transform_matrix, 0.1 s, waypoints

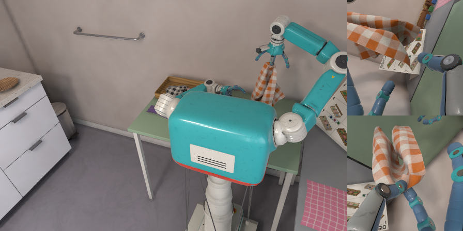R 426 -126 437, 24 7 -97, 97 -8 24, 0, tips 0 -5 124, 75 0 122, 0 6 122, -75 0 122. L 449 17 184, -24 -97 1, -89 22 -41, 50, tips 0 32 123, 96 0 108, 0 -32 123, -96 0 108. Base. Camera -833 -241 1095, 68 38 -62, 42 -90 -9
right matrix: 0.066 0.968 0.243 0.426 0.994 -0.085 0.067 -0.126 0.086 0.237 -0.968 0.437; gripper: 0.000; thumb: 0.000 -0.005 0.124; index: 0.075 0.000 0.122; middle: 0.000 0.006 0.122; ring: -0.075 0.000 0.122
left matrix: -0.392 -0.888 -0.240 0.449 0.108 0.215 -0.971 0.017 0.914 -0.407 0.011 0.184; gripper: 0.050; thumb: 0.000 0.032 0.123; index: 0.096 0.000 0.108; middle: 0.000 -0.032 0.123; ring: -0.096 0.000 0.108
base: 0.000 0.000 0.000

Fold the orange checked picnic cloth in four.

right matrix: 0.069 0.968 0.241 0.426 0.994 -0.088 0.068 -0.125 0.087 0.235 -0.968 0.438; thumb: 0.000 0.028 0.093; index: 0.076 0.000 0.121; middle: 0.000 -0.034 0.078; ring: -0.076 0.000 0.122
left matrix: -0.384 -0.893 -0.235 0.448 0.099 0.213 -0.972 0.017 0.918 -0.396 0.007 0.185; middle: 0.000 -0.031 0.123; ring: -0.097 0.000 0.108
base: 0.001 0.000 0.000
